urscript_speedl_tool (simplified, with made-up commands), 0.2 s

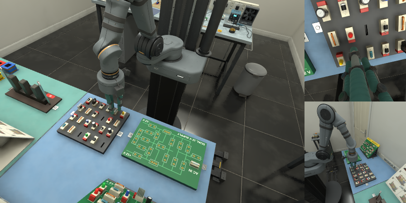R -118 606 500, 0 100 0, -99 0 -13, 26. Base. Camera 1466, 7 73 68, 100 -9 0

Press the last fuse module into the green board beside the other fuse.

speedl(in_tool([0.000, -0.001, 0.078, 0.00, 0.00, 0.00]), a=5)
rq_move(203)
set_base([0.000, 0.000, 0.00])
